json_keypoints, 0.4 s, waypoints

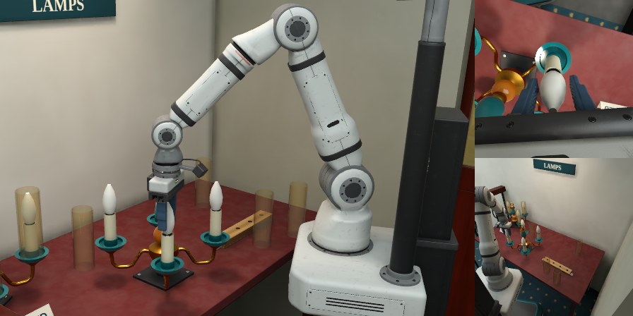R 478 127 227, 0 0 -100, 9 100 0, 45. Camera 92 1384 809, 16 -94 -30, -98 -18 4
{"arm": {"points": [477.4, 127.4, 346.8, 474.7, 95.3, 226.8, 480.3, 159.6, 226.8]}}

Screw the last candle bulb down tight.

{"arm": {"points": [477.6, 127.3, 346.4, 501.1, 105.3, 226.4, 454.1, 149.5, 226.5]}}
